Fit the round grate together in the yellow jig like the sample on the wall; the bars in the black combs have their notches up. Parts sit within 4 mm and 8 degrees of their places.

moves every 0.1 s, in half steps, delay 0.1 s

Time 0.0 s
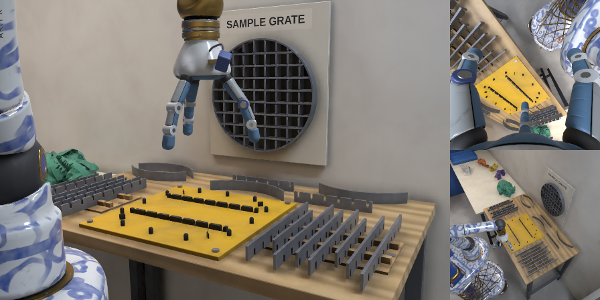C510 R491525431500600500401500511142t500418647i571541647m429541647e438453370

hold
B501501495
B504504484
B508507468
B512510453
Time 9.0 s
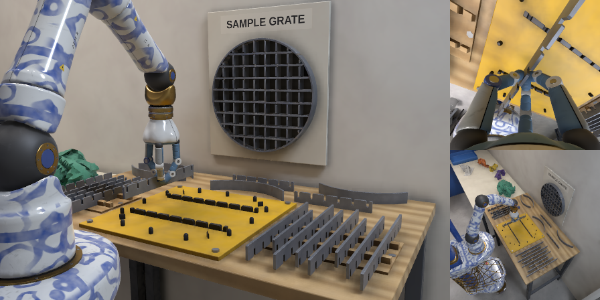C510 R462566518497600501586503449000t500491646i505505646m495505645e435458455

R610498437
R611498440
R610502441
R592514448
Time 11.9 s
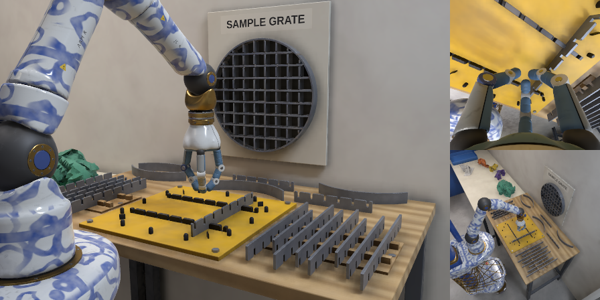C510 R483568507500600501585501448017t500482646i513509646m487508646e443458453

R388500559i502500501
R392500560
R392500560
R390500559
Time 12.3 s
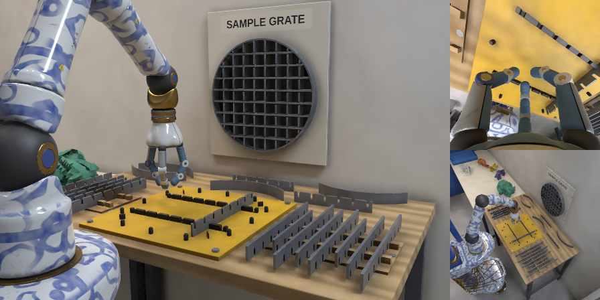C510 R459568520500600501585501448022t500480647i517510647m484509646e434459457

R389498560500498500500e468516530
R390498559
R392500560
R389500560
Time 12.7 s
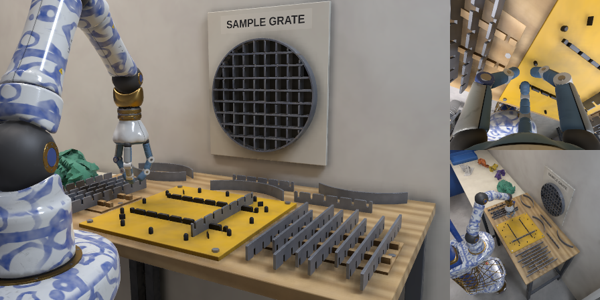C510 R436568533500600500586500449022t500480647i517510647m484509646e426462464

R389500560
R390498559
R390498559500500500500
R392500560
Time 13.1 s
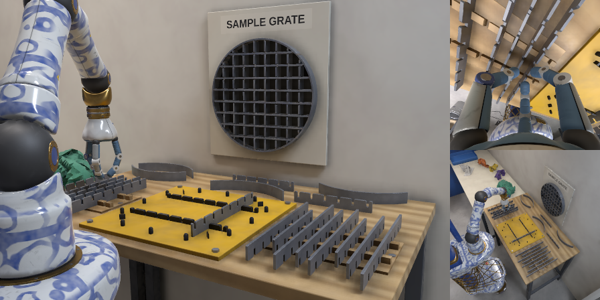C510 R412568545500600500586500449022t500480647i517510647m484509646e417469472

R399508556
R412514548
R442526530
R474532513
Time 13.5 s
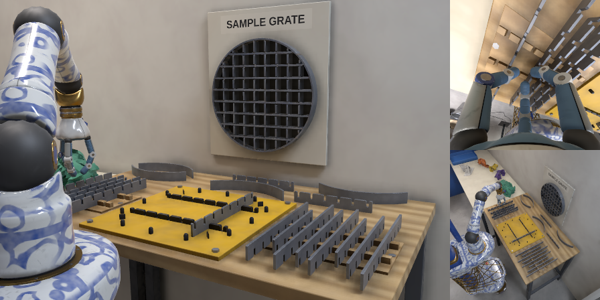C510 R390569557500600499586499449022t500480647i517510647m484509646e406481481

R495522504
hold
R500500500
hold
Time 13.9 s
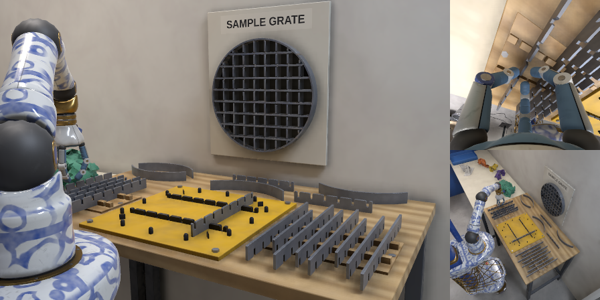C510 R387574559500600500586500449022t500480647i517510647m484509646e404485484

R500502500t500503500i497498500m502499500
R502514501t500505500i495497500m504498500
R502528501t500505500
R500536500t500505500i495497500m504498500
R501534498t500505500i495497500m504497500
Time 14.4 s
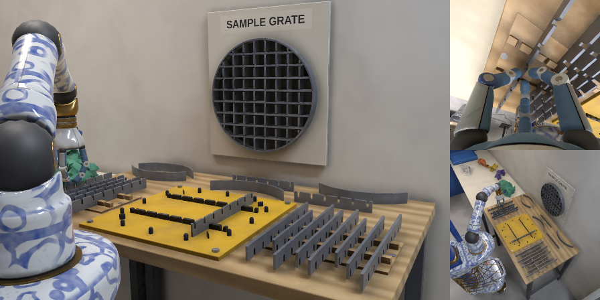C510 R387577559500600500586500449015t500484647i513507647m486508647e404486484

R501518498t500505500i495497500m504497500
R500506500t500500499i494497499m504497500
Rt500500499i494496499m501500500
Rt500513494i486491491m513492492
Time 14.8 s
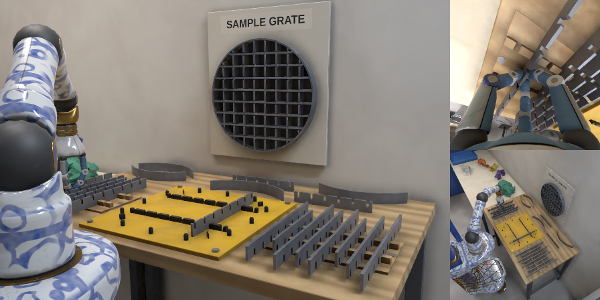C510 R387581559500600500586500449007t500487647i508506648m490506647e404488485

Rt500524487i476484479m525485480
Rt500531479i467480465m533480468
Ri469480467m531481469
Rt500529480m531481470
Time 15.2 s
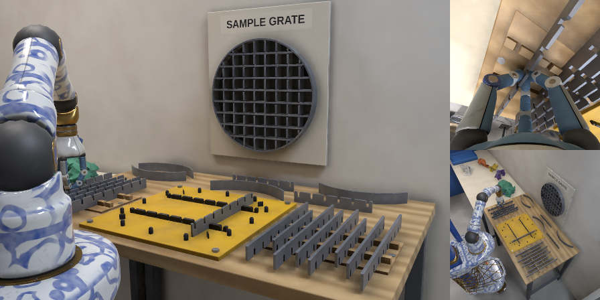C510 R387582559500600500586500449000t500490646i504504646m494505645e404488485

Ri469480468
R501494498
R501476498
R504452497
R515424493
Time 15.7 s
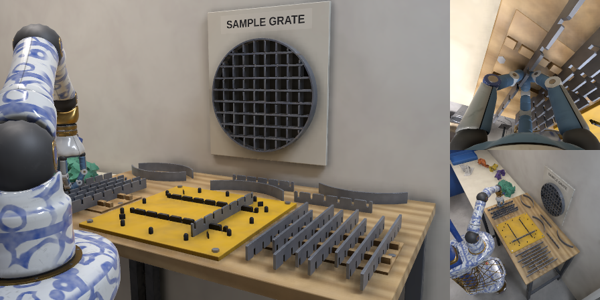C510 R387580559500600500586500449000t500490646i504505646m494505645e404487485

R536412481
R569436462
R600474447499500502500
R612494441
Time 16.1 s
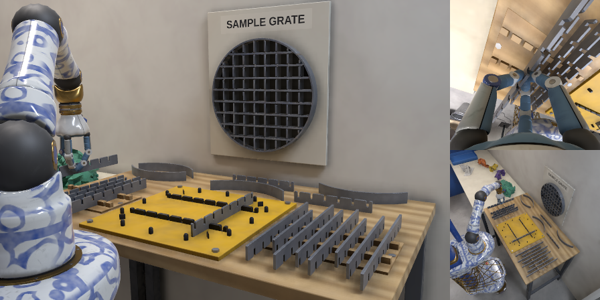C510 R395566555500600500586500449000t500490646i504505646m494505645e408477478

R616498438e558450457
R614498437500500500500
R616498438
R613498439
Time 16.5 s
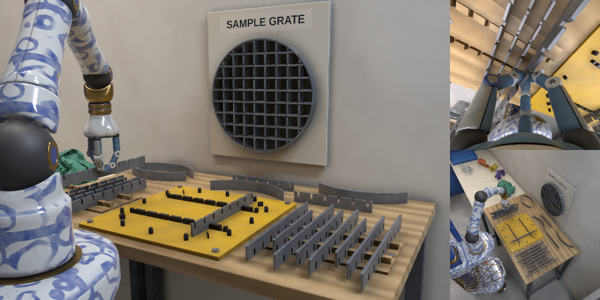C510 R419565542499600501586502449000t500490646i504505646m494505645e420465468

R613500439
R616500438
R615498440500500500500
R613498439
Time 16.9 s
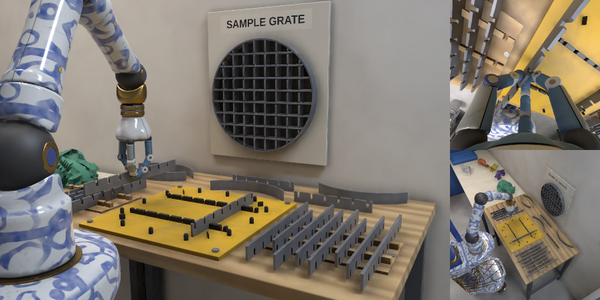C510 R443566529498600501586502449000t500490646i504505646m494505645e429460460

R613500439
R613500439499500502500
R610502441
R597512448
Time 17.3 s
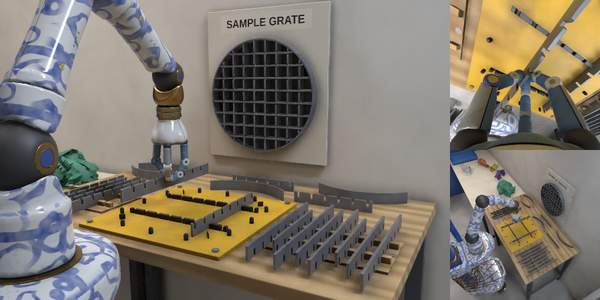C510 R468566516497600502586503449000t500490646i504505646m494505645e438458455

R575524459
R542534477
R515538493
R501524498
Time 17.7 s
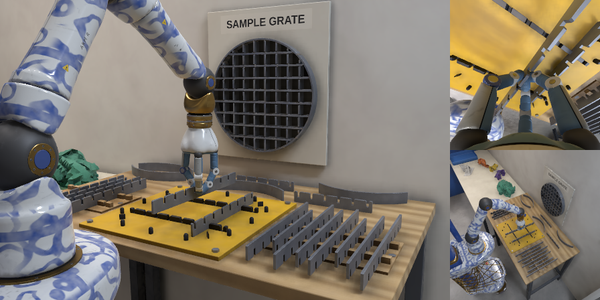C510 R484571508497600501586503449000t500490646i504505646m494505645e445460455

hold
hold
hold
R499510502501496498500
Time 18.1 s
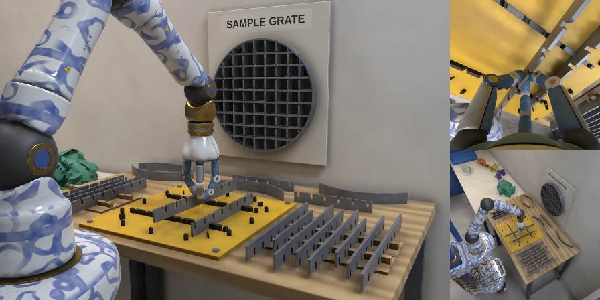C510 R484574507497600501586503449000t500490646i504505646m494505645e446461456

R497522501502492496500
R497526501502494496500
R499522502
R500512500
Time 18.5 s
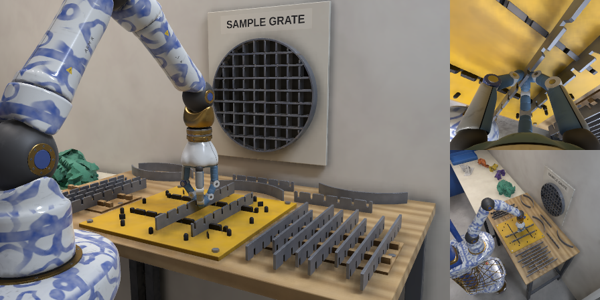C510 R484579508499600502588502452000t500490646i504505646m494505645e447462457

hold
hold
hold
hold
R500498500t500515491i482488486m518489487
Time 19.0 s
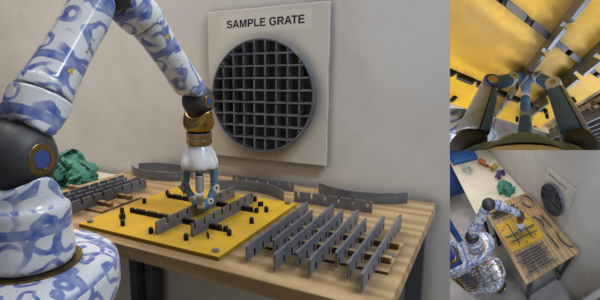C510 R484580508499600502588502452000t500490646i504505646m494505645e447463458

R500494500t500501500i499500500m501500500
R500474500t500499500i501500500m499500500
R495454502t500499500i501501500m499501500
R466442516t500499499i501500499m499500499
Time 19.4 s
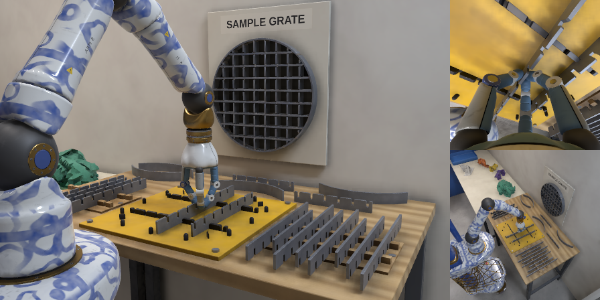C510 R484577508499600502588502452005t500488647i506506647m492506646e446462457

R434446532497500501500t500497499i503501499m498501499
R405466548t500492500i510504500m493503500
R390488559t500494500m493503501
R382498561500502500500t500496501
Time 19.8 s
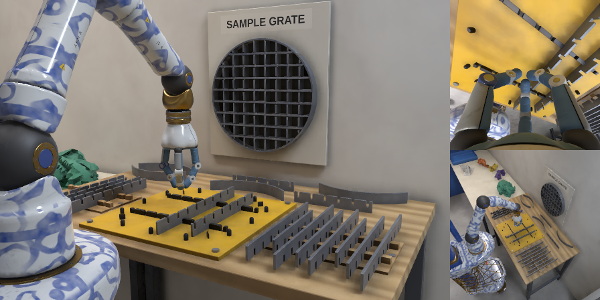C510 R468568516499600501588501452013t500483646i511508646m488507645e439458455

R382500561m496502501
R382500561499502502500i502500500
R382500561e464518533
R381500563500502500500e463522534
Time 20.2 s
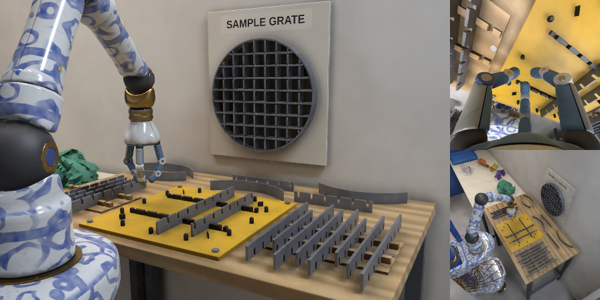C510 R443568529499600500587501451022t500481647i516510646m484510646e429460461

R382498561500502500500
R382498561
R383500559
R390506556502502501500
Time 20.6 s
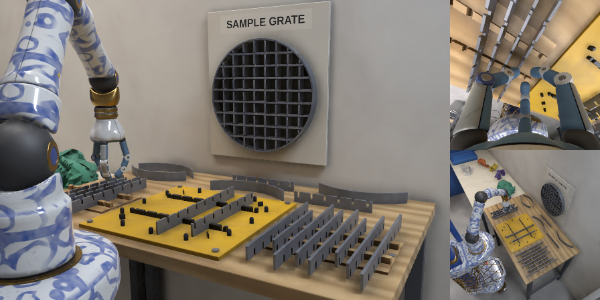C510 R418568542500600500586500450023t500481647i517510646m483510646e420466469

R401512551
R435526535
R471534516
R493524505
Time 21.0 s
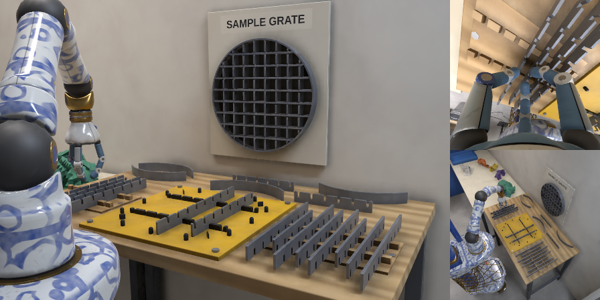C510 R400572551500600499586500449023t500481647i517510646m483510646e411474477

hold
R500500500500500500500
hold
hold
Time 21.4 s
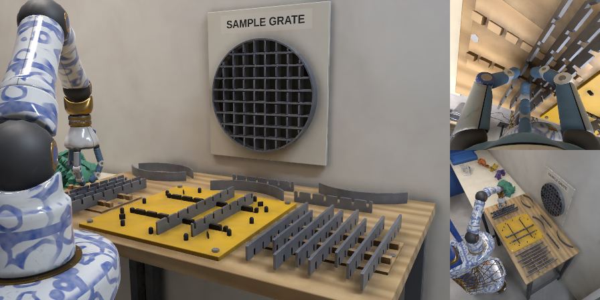C510 R400574551500600499586500449023t500481647i517510646m483510646e411476478

hold
hold
R502498501
hold
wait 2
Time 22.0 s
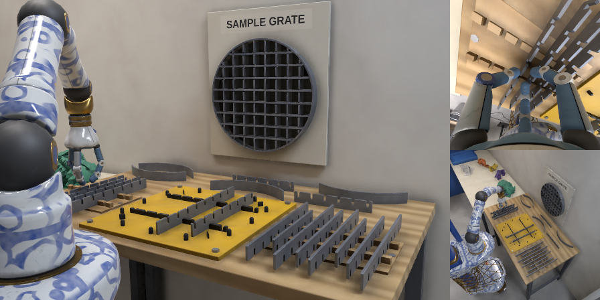C510 R400574551500600500586500449023t500481647i517510646m483510646e411476478

R502514501t500505500i496498500m504497500
R502530501
R500536500500502500500t500505500i496498500
R499532497t500505500i496497500m504498500
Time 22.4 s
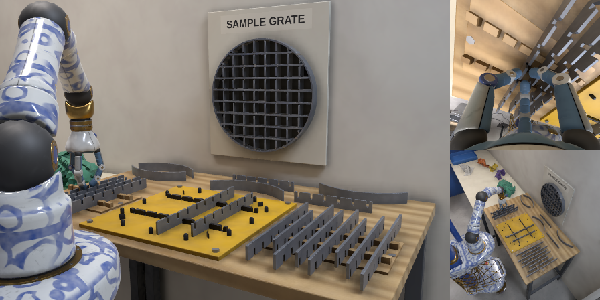C510 R400578551500600499586500449015t500485647i514508646m486508647e411477479

R501518498t500505500i496497500m504498500
Rt500501500i496497500m504498500
Ri500500499m505497500
Rt500499499i501500500m505497500
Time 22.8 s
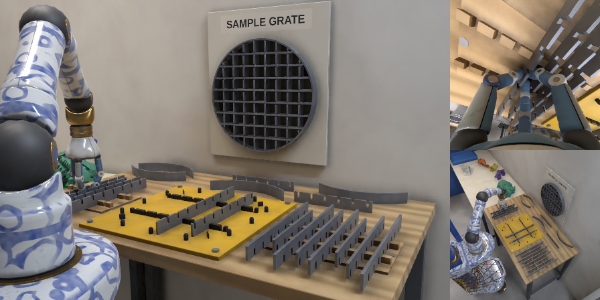C510 R400581551500600500585500448009t500487647i510506647m489506647e410479481

Rm505497500
R500500500t500502499i499500500m502498499
Rt500514494i486492492m514491490
Rt500524486i473485480m526484477
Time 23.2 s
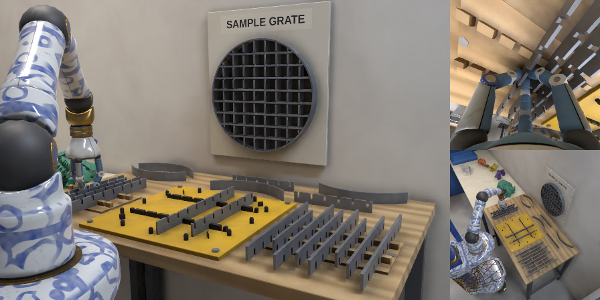C510 R400581551500600500585500448007t500486647i511506646m493505647e410479481

Rt500530479i468481470m532480467
R500496500
R500478500
R504456497t500528481i471482472
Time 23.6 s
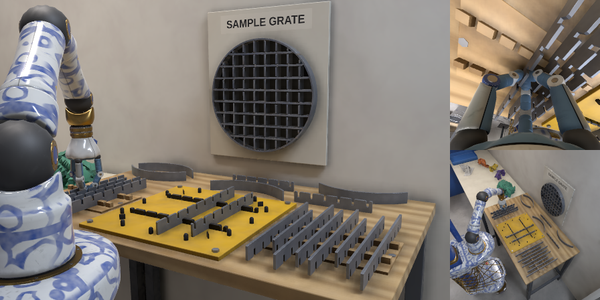C510 R400581551500600499585500448000t500490646i506504644m496504645e410479481

R513428493
R528414486
R561436467m531480469
R591470450
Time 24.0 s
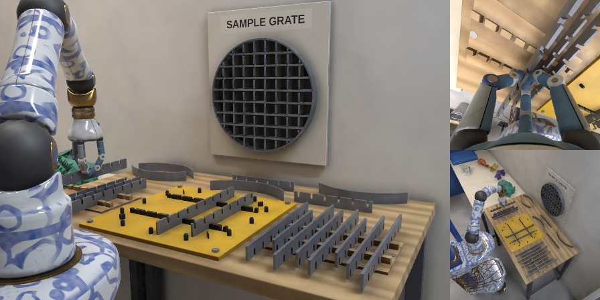C510 R404567549500600500585500448000t500490646i506504644m496504645e412473476

R610492441
R610498441499500502500
R611498440
R612498441500500500500
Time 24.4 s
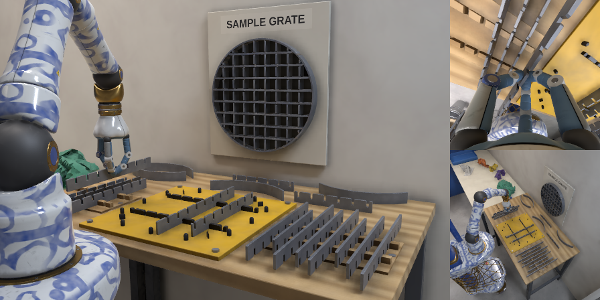C510 R427565537499600500585501448000t500490646i506504644m496504645e421464466

R610498441
R607500442500500500500
R610500441
R611500442
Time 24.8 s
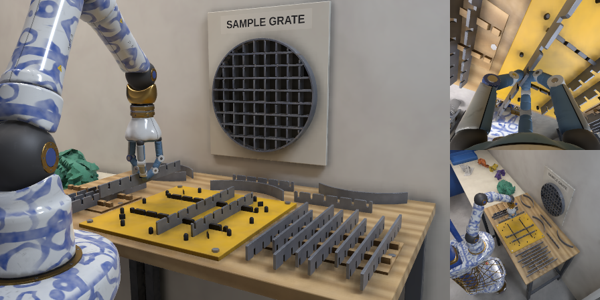C510 R450566525498600501585502448000t500490646i506504644m496504645e430459459

R609498443500500500500
R608498440
R608498440
R606502444500500500500e547504485
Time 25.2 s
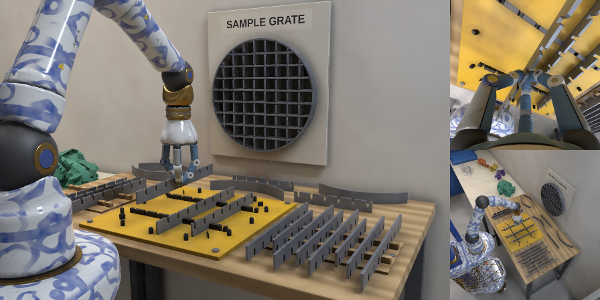C510 R474566512498600501585503448000t500490646i506504644m496504645e438458454

R590514451
R569528462
R538536480
R513534493500500500500
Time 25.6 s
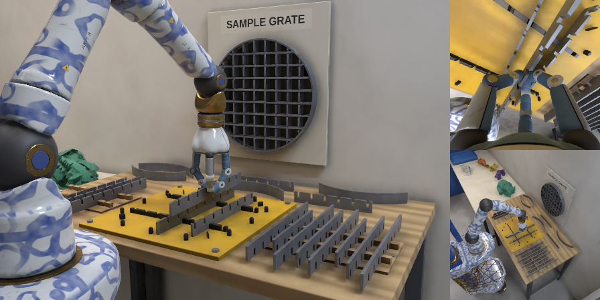C510 R491570503498600502585503448000t500490646i506504644m496504645e447459452

R500520500
hold
hold
R500498500
R500500500
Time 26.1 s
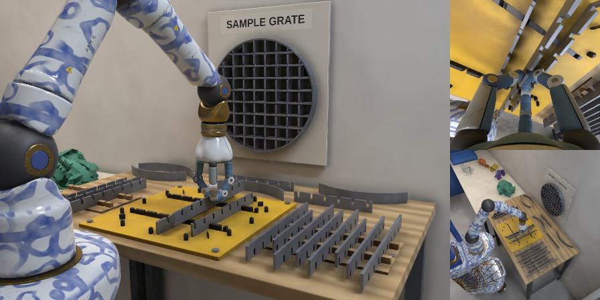C510 R492574503497600501585503448000t500490646i506504644m496504645e449461454

R497510501499502497500
R496520500497502496500
R497524501497502496500
R500522500
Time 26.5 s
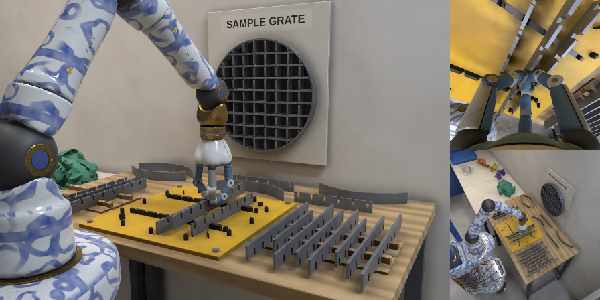C510 R491577503499600501585501447000t500490646i506504644m496504645e449462456

R500514500
hold
hold
hold
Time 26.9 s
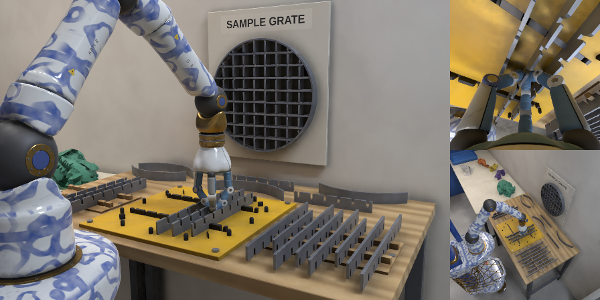C510 R491581503500600500585500447000t500490646i506504644m496504645e450464458

Rt500515492i484490488m518489487
R500494500t500499500i499500500m501500500
R500478500i501500500m499500500
R496460503t500499500i501501500m499501500
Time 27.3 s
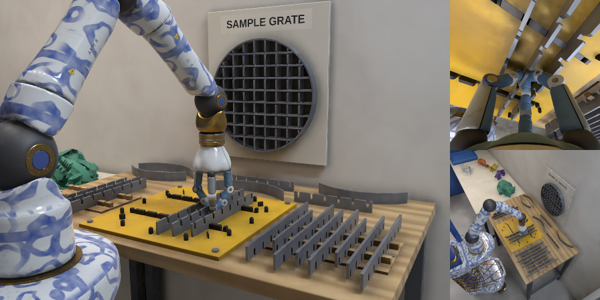C510 R491580503500600500585500447003t500488647i507505645m495505646e450463458

R475444512t500499499i501501499m499501499
R450440525t500498499i502501499m499501499
R422460539t500494500i506503501m491504500
R404486550i507503502m491504501
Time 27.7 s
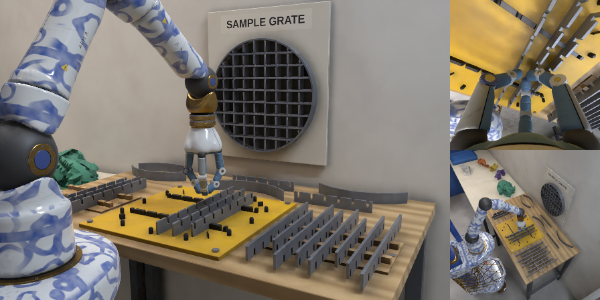C510 R484568507500600501585500447007t500486646i509506644m493506646e444459454

R394498556t500496501i506503502m492503501
R391500557i504502501
R392500555m498500500
R394500556
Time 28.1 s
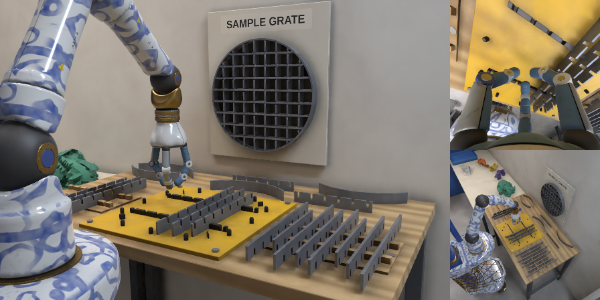C510 R462568518500600500585500447021t500481647i515509646m485510646e435458456

R394500556502498501500i501500500m499500500
R393500558
R394498556
R392498555
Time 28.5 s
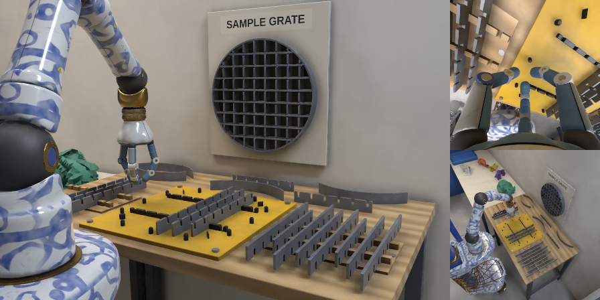C510 R439568530500600500585500448022t500481647i516510646m484510646e427461462

R392500555500498500500
R394502556
R403506552
R417514543
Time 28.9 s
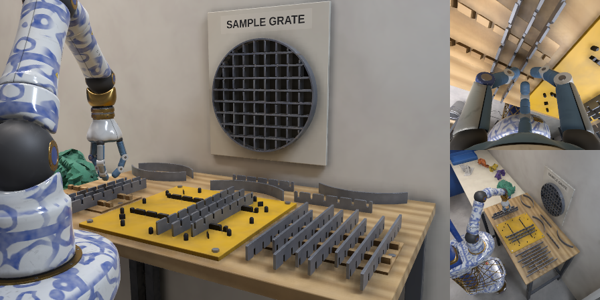C510 R416568542500600499586499448022t500481647i517510646m484510646e418466469

R446526528
R474532513
R494522503
hold
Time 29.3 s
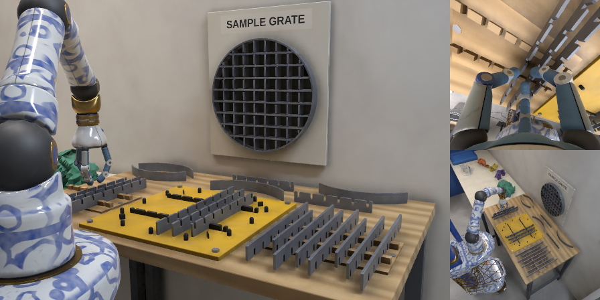C510 R406574547500600499586499448022t500481647i517510646m484510646e413472475

hold
hold
R503514499t500505500i496498500m504498500
R503530499501500503500
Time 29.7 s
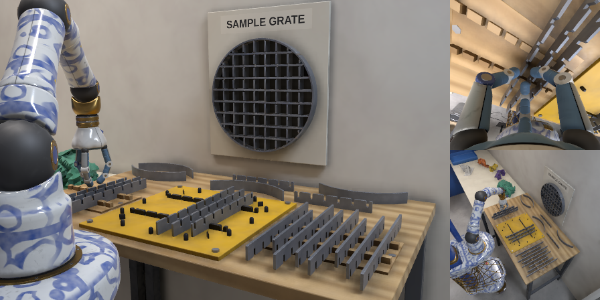C510 R406574547500600500586500448022t500481647i517510646m484510646e413473476

R500536500t500505500m504498500
R500530500t500505500i496498500m504497500
R500518500t500505500i496498500m504497500
Rt500501500i496498500m504497500
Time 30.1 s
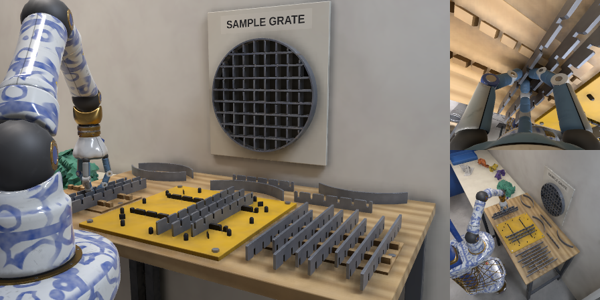C510 R406581547499600500586501448011t500487647i512507646m488507647e413475478

Ri496497500m505497500
Rt500499499i501500500m505497500
Rm505497499
Rt500507497i493496496m507495495
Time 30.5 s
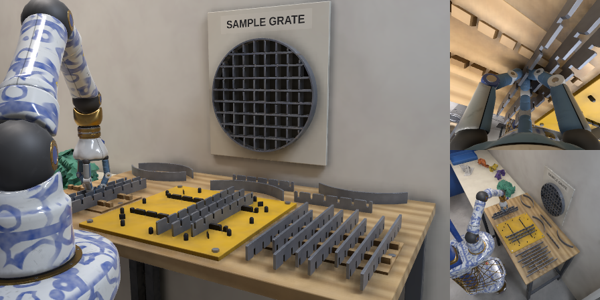C510 R406581547499600500586501448007t500486647i510506647m492505648e413475478

Rt500519490i479488486m520488484
Rt500528482i468482473m530482471
Rt500530479i468481469m531480468
R500496500t500528480i469481470m531481469
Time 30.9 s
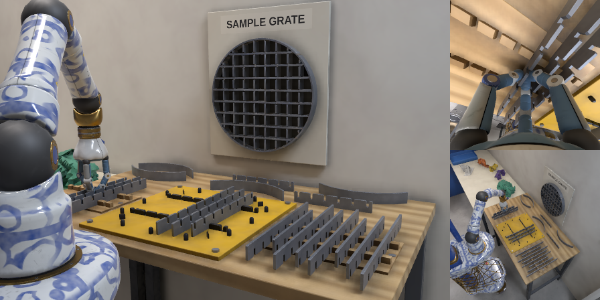C510 R406582547499600500586501448000t500489646i506504645m496504645e413475478

R500480500
R501458498t500528481
R510430494e514470474
R525414488
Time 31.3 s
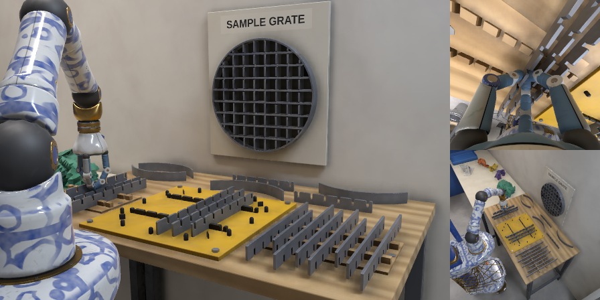C510 R406576547499600500586501448000t500490646i506504645m496504645e413474477

R558436473
R588470457
R606492448
R608498448
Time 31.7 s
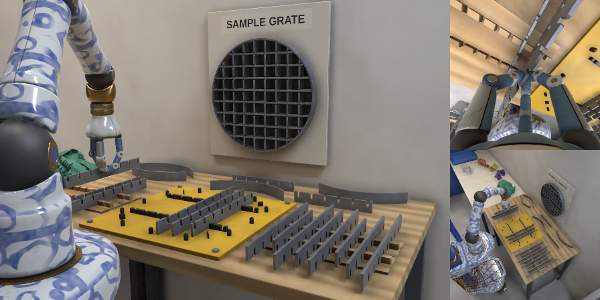C510 R421565541499600501586501448000t500490646i506504645m496504645e419466469

R607500447499500502500
R608500448
R608500448500500500500
R606504448500500500500
